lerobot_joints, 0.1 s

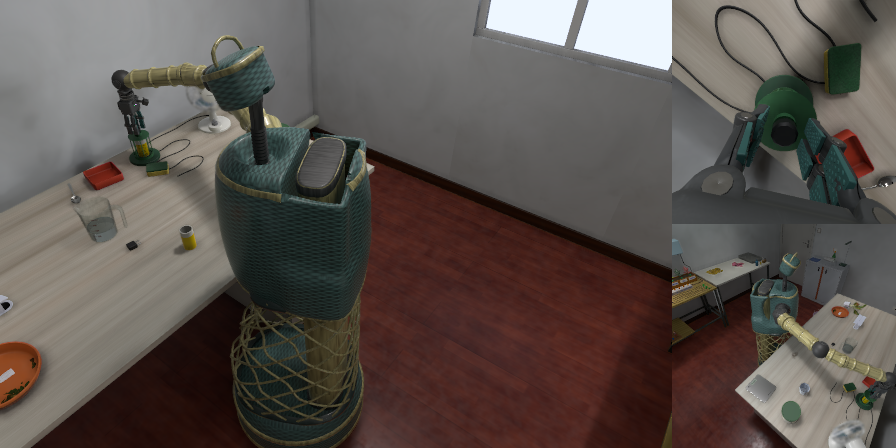R joints 105 48 55 50 113 79 -6, 904 -655 166, 0 0 -100, -4 100 0, 49. Torso joints 602. Base. Camera -416 1166 1350, 16 -74 -65, -98 -21 0
{"j1.pos": 105.0, "j2.pos": 48.1, "j3.pos": 54.9, "j4.pos": 49.7, "j5.pos": 113.3, "j6.pos": 78.9, "j7.pos": -6.0, "grip.pos": 43, "t1.pos": 601.7, "forward.pos": 0.0, "left.pos": 0.0, "turn_left.pos": 0.0}

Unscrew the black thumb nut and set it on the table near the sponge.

{"j1.pos": 105.8, "j2.pos": 47.7, "j3.pos": 53.0, "j4.pos": 49.6, "j5.pos": 114.8, "j6.pos": 78.3, "j7.pos": 19.2, "grip.pos": 43, "t1.pos": 601.7, "forward.pos": 0.0, "left.pos": 0.0, "turn_left.pos": 0.0}
